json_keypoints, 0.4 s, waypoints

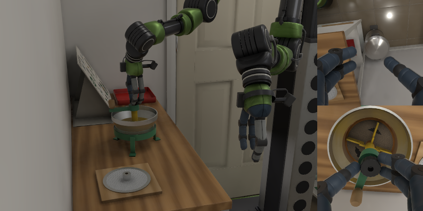R 584 103 177, 1 1 -100, -22 98 1, 25, tips 0 -23 146, 12 20 147, -12 20 147. L 387 610 208, 0 0 -100, 17 98 0, 39, tips 0 29 146, 12 -28 147, -12 -27 147. Base. Camera 737 1267 569, -19 -92 -34, -98 20 -1
{"right": {"points": [583.5, 101.4, 296.5, 589.4, 80.5, 176.3, 579.6, 124.8, 176.7], "thumb": [0.0, -22.8, 145.8], "index": [11.5, 19.5, 147.1], "middle": [-11.5, 19.9, 147.1]}, "left": {"points": [387.0, 609.7, 327.7, 392.6, 639.0, 207.8, 382.3, 580.5, 207.7], "thumb": [0.0, 29.0, 145.6], "index": [11.5, -27.6, 146.6], "middle": [-11.5, -27.4, 146.7]}, "base": [0.0, 0.0, 0.000]}

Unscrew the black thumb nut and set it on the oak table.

{"right": {"points": [584.4, 101.8, 297.4, 584.6, 88.3, 177.4, 584.4, 114.8, 177.4], "thumb": [0.0, -10.7, 141.5], "index": [11.5, 10.3, 143.9], "middle": [-11.5, 11.2, 144.1]}, "left": {"points": [386.9, 609.0, 328.4, 392.5, 638.0, 208.4, 382.2, 579.8, 208.4], "thumb": [0.0, 29.3, 145.9], "index": [11.5, -27.7, 146.8], "middle": [-11.5, -27.7, 146.8]}, "base": [0.3, -0.7, 0.000]}
